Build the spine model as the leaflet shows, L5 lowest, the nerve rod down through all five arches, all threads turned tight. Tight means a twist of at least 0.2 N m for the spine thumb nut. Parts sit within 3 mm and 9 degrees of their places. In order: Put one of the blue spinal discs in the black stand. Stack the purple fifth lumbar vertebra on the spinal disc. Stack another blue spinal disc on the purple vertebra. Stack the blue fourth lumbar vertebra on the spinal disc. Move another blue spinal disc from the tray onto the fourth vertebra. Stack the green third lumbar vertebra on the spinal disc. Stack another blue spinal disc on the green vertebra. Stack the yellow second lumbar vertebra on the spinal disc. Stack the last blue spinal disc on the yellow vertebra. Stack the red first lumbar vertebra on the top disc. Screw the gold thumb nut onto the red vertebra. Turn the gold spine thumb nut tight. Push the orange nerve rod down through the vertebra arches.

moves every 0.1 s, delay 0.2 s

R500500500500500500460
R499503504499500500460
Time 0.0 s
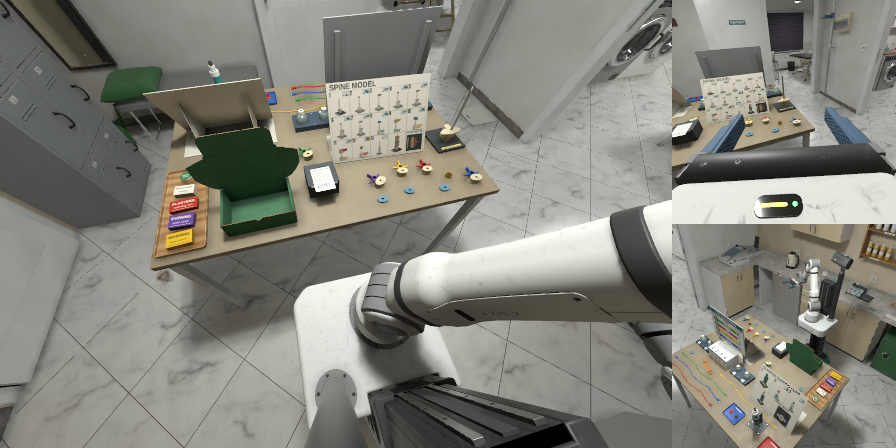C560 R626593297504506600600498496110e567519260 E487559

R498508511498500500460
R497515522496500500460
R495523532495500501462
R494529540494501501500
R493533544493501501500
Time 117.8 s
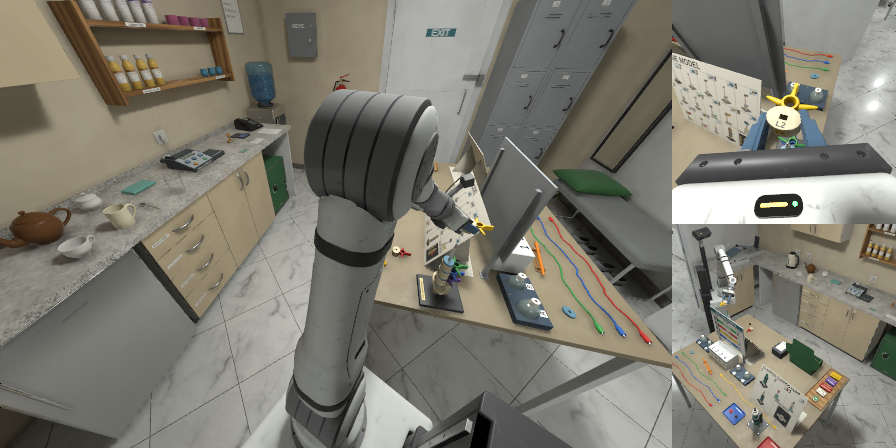C540 R598603373581556517519501402041e509520297 E448539

R496516499
R495525500
R495529500
R497528500
R498524500
R500519500
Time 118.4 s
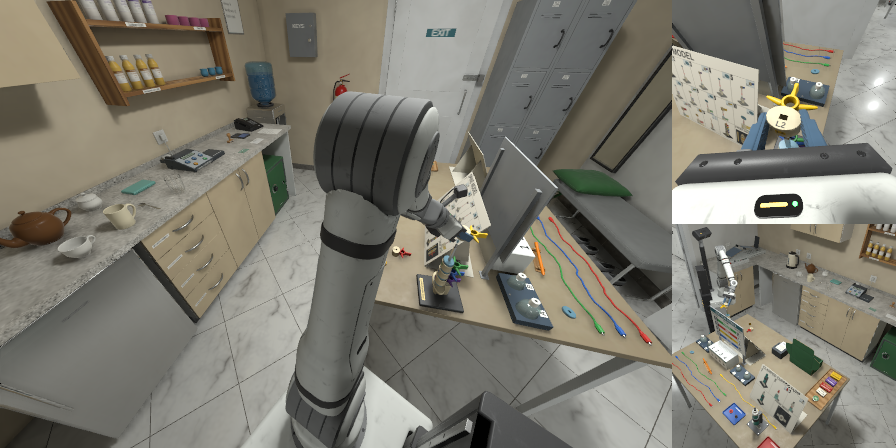C540 R596612373581556516519501402041e511521301 E448539

R500517500
R500515500
R499516499
R500521500
R500526500
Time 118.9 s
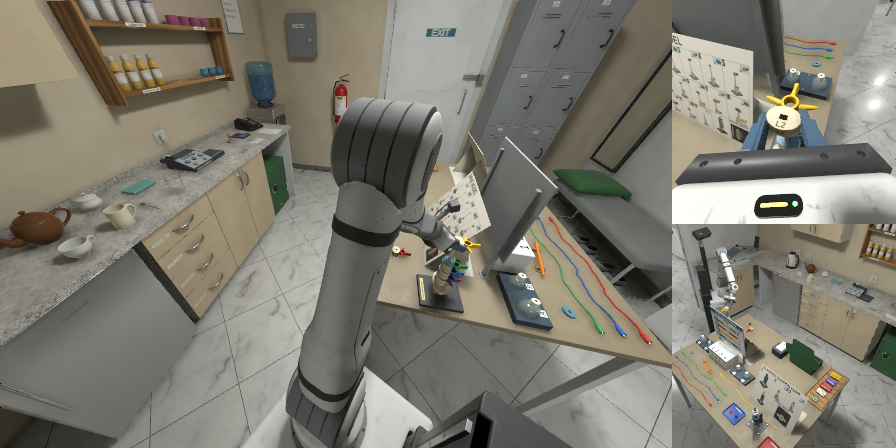C540 R596622373581556516519501402041e514523307 E448539

R500527500
R500523500
R500517500
R500512500
hold
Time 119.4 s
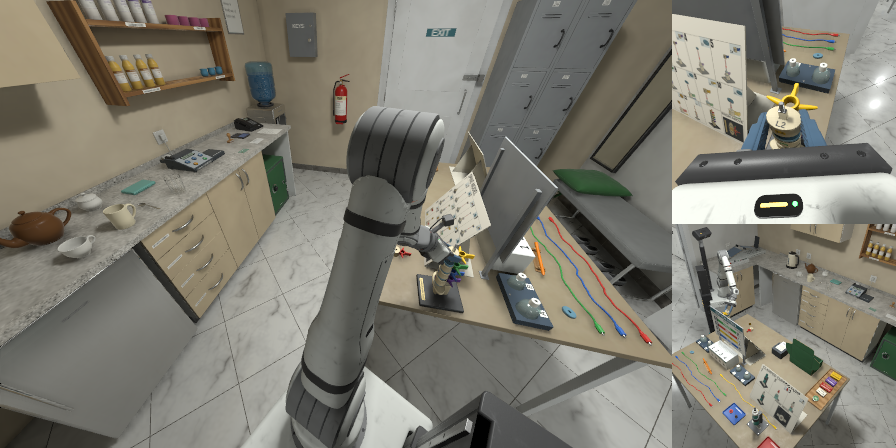C540 R596634373581556516519501402041e519527315 E448539

R500502500
hold
hold
R500501500500500500514
hold
hold
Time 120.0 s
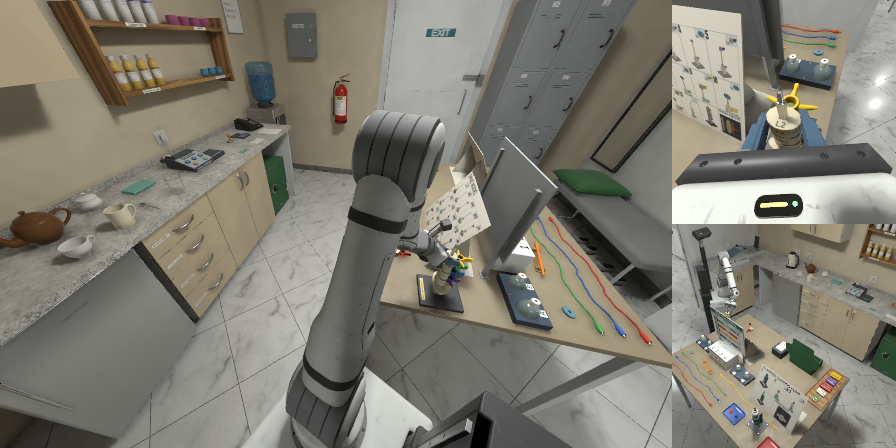C540 R596637373581556516519501402041e520528317 E448539

hold
hold
hold
R496498500
R488495498
R476491493500500500506
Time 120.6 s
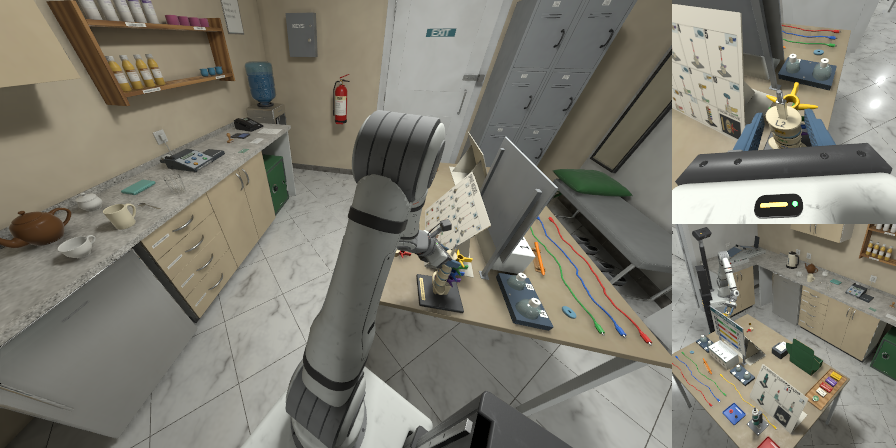C540 R596637373581556516519501402055e520528317 E448539

R466486486
R467481475500501501500
R477476462500501502500
R489474452499502503500
R498475447499503503500
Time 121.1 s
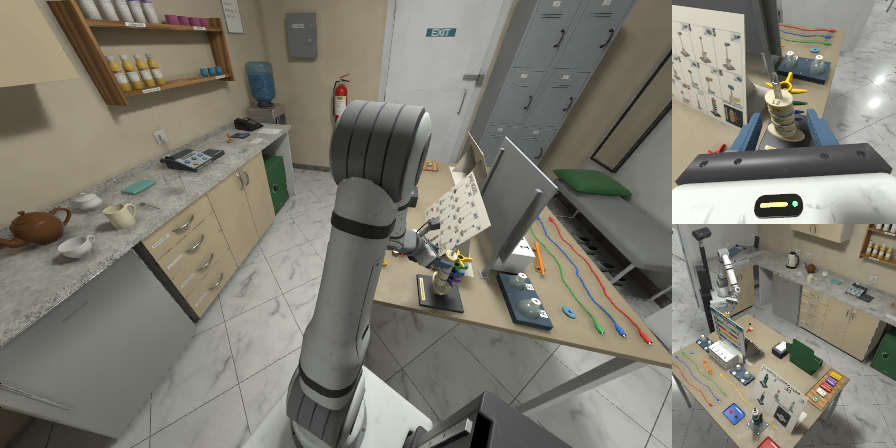C540 R584632368581556516519501402061e512524309 E448539

R512483452499503504500
R531495463499504505500
R547506477499504505500
R555515489499504504500
R556519496499503503500
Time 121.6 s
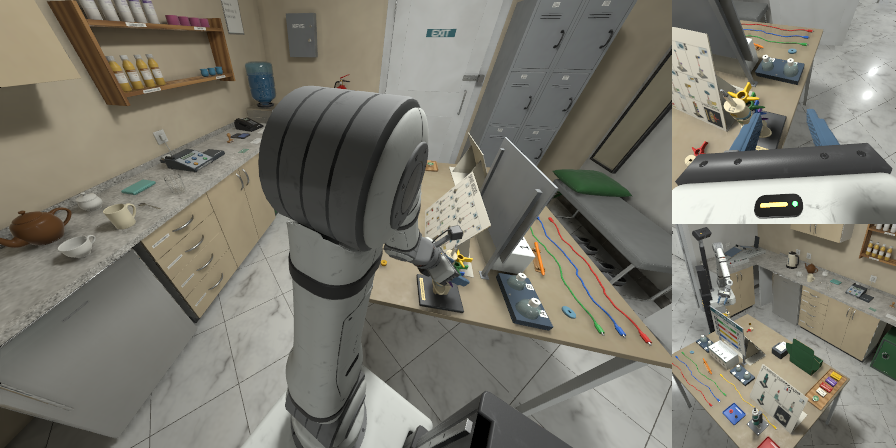C540 R586622345578561513515501401061e504518287 E448539

R556520498500503503500
R556520499500503503500
R556520500500503503500
R556521501499502503500
R556522502499502503500
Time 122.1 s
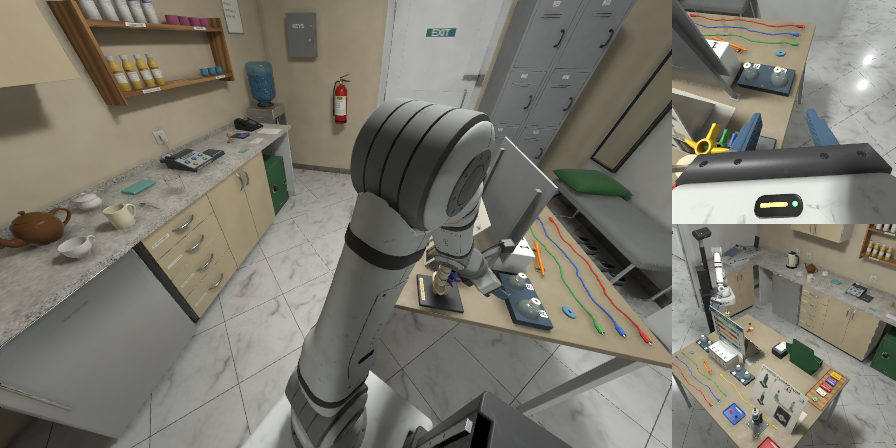C540 R611630342575566508510501400061e522523298 E448539

R556523503500502502500
R555523504500502502500
R555524505499502502500
R554524506500502502500
R554526508500502502500
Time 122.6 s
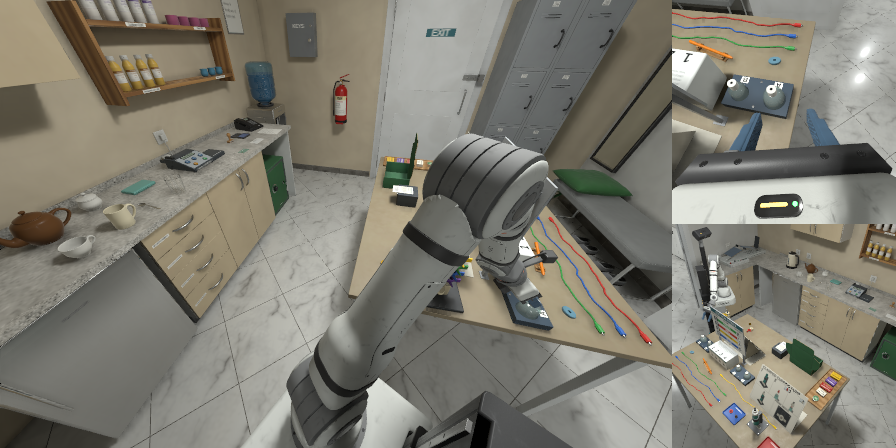C540 R641642342571570504505501400061e544534307 E448539

R553526508
R553527510500501501500
R552527511500501501500
R552528512500501501500
R552528512500501501500
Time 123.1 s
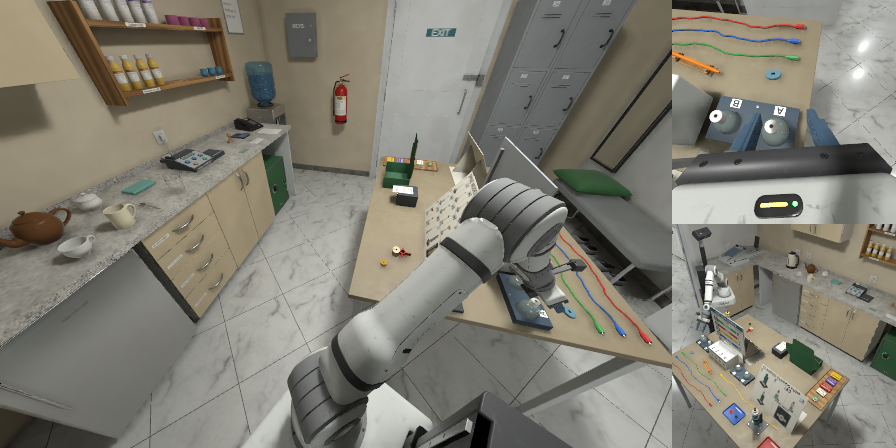C540 R665653345569572502503500400061e564552313 E448539

R550527511
R546525510500500501500
R537520509
R527514507500500500500
R516508505
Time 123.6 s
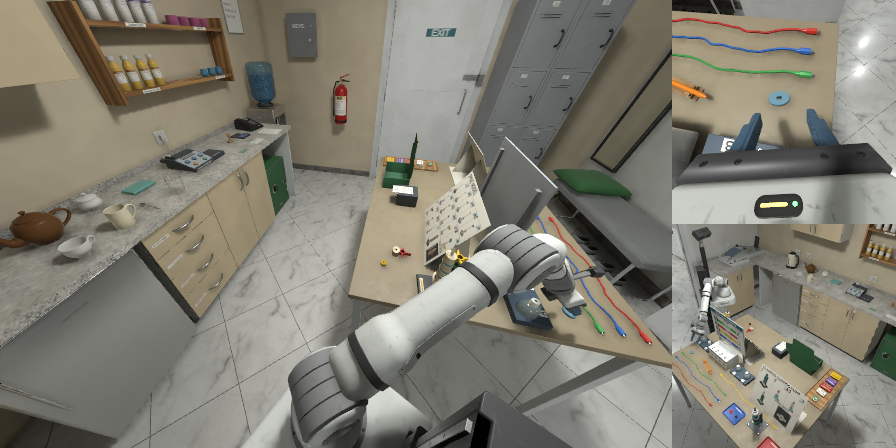C540 R693667351567574500501500400061e580578317 E448539

hold
R501501501500500500500
hold
hold
R504505501
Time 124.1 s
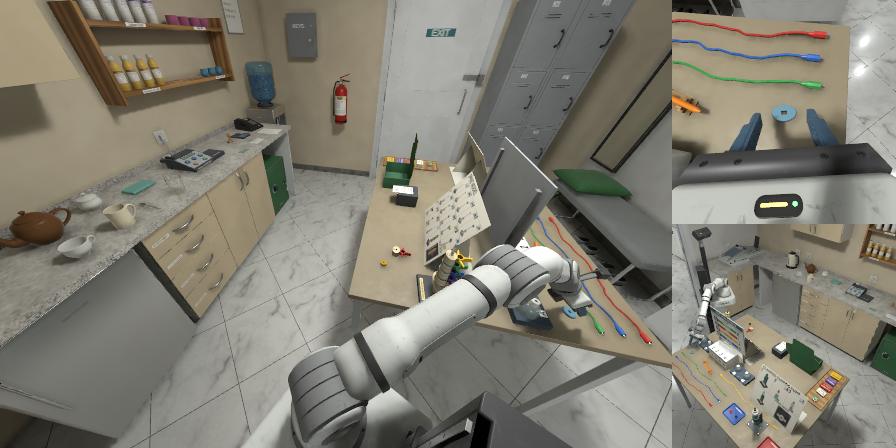C540 R701671352567574500500500400061e585589318 E448539

R509511501
R513518500500500499500
R515520500501500499500
R513518500501500499500
R510516500
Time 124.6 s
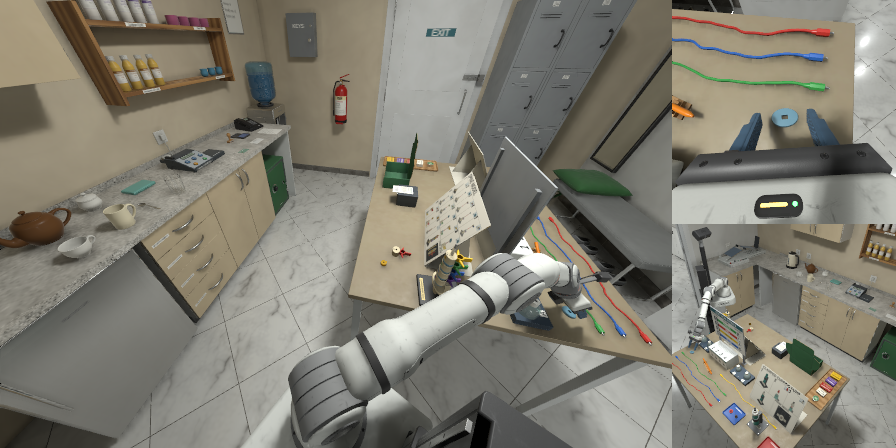C540 R705676353567574500500500400061e586595318 E448539

R505513501
R503510500
R501505500
R500502500
hold
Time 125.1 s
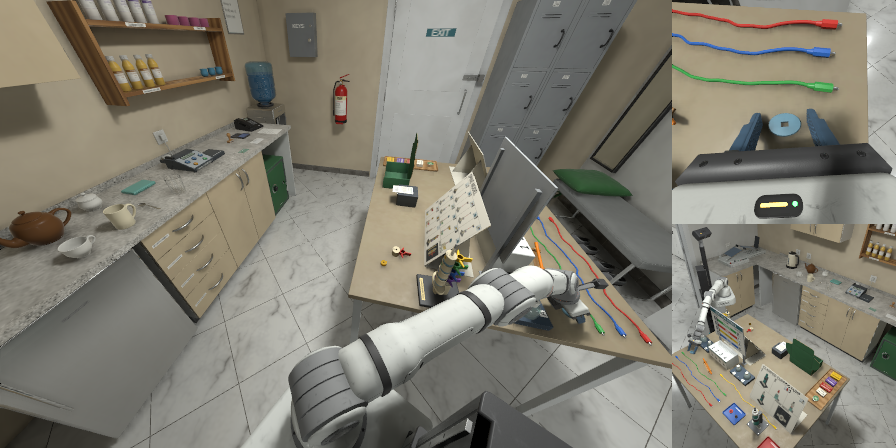C540 R708683353568574501500501400061e589607318 E448539

R500500501500500500460
R500500500500500500460
R500500500500500500460
R500500500500500500460
R500500501500500500460
R500500500500500500490
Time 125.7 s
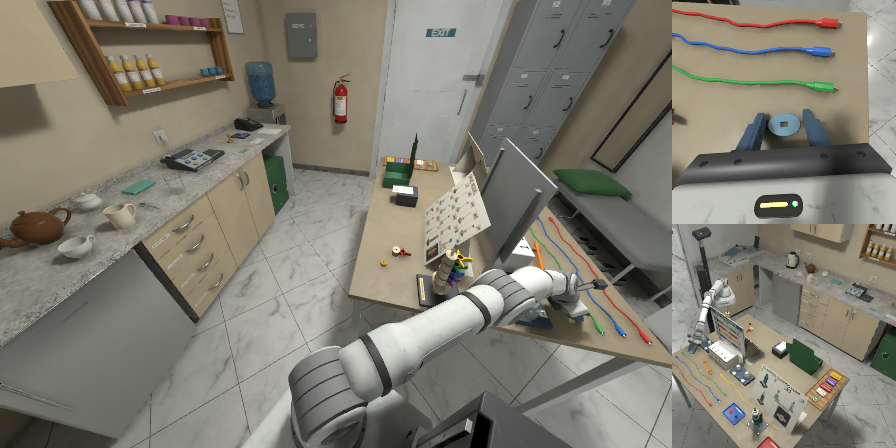C540 R709683353568574501500501400046e589607318 E448539

R500500500500500500490
R500500500500500500490
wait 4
R500492500
R499482500
R494468499
R487461497
